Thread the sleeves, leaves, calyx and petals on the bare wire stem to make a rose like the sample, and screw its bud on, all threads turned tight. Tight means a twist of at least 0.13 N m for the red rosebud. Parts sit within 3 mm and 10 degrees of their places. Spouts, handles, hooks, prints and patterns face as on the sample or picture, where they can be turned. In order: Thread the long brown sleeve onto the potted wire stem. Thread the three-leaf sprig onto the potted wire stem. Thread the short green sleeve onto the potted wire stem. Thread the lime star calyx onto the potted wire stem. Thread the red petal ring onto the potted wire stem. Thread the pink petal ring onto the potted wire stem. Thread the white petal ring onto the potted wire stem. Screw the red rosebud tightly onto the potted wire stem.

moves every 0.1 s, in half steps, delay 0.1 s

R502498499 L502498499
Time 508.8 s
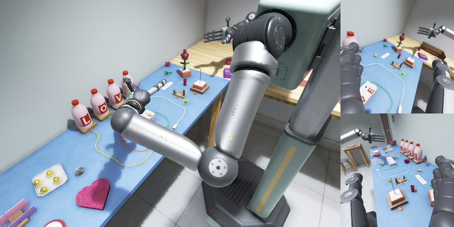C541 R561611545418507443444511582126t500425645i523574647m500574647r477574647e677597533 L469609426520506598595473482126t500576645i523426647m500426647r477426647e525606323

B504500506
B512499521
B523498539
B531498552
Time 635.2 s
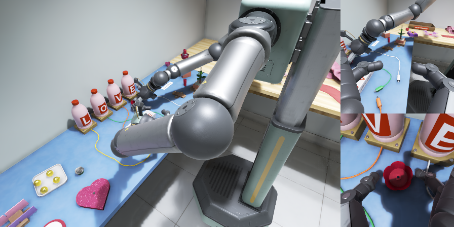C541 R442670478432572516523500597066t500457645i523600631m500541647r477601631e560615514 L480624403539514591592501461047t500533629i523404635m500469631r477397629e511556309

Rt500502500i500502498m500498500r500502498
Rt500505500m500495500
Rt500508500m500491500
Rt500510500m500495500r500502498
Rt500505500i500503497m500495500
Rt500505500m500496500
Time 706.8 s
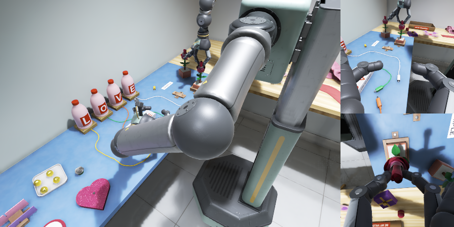C541 R539631516500600501421499561016t500482645i523603629m500516647r477598633e578506552 L480624403539514591592501461047t500533629i523404635m500469631r477397629e511556309

Rt500526486i500494505m500461475r500498502e503516512
R502498501500508500500t500527485i500494505m500460474r500494505e506522517
R502498501500528502500t500527485i500494505m500460474r500494505e510534524
R502498501500554500500i500494505r500494505e513550534
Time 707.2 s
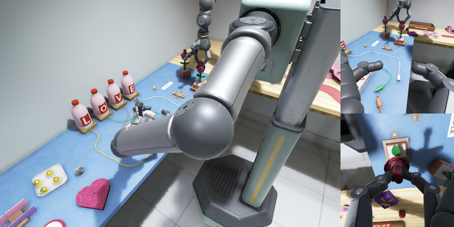C541 R539631516500600500423499564012t500484644i523597634m500514646r477597634e580510555 L480624403539514591592500461047t500533629i523404635m500469631r477397629e511556309

R502498501500582500500i500493505r500494504e516562539
R502498501500602500500t500526486
R502498501500610500500
R502498500500612500500i500496502r500496503
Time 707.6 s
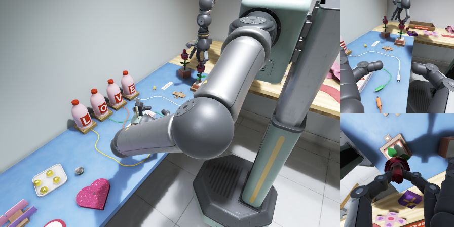C541 R539631516500600501469499595012t500485644i523590639m500514646r477590639e583520562 L480624403539514591592501461047t500533629i523404635m500469631r477397629e511556309

R502498500500614500500i500496502r500495503
R502498501500614502500i500496503r500496502e503506505
R502498501500610502500i500495503r500499500
R502498501498602500500i500496502r500499500
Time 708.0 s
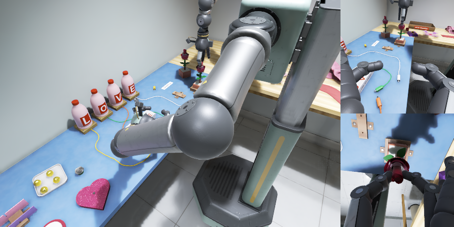C541 R538631516499600501550500586012t500485644i523586642m500514646r477585642e583523563 L480624403539514591592501461047t500533629i523404635m500469631r477397629e511556309

R502498501498580500500i500501499r500497502
R502498501500556500500i500501499r500495502
R504498499500528500500i500499500r500496502
hold
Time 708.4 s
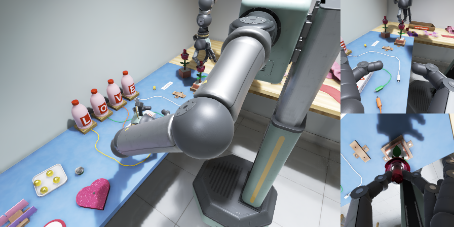C541 R539631517500600501591500542012t500485644i523584643m500514646r477583643e584525564 L480624403539514591592501461047t500533629i523404635m500469631r477397629e511556309

Ri500497502r500497501
R502498501i500496502
hold
Ri500499500
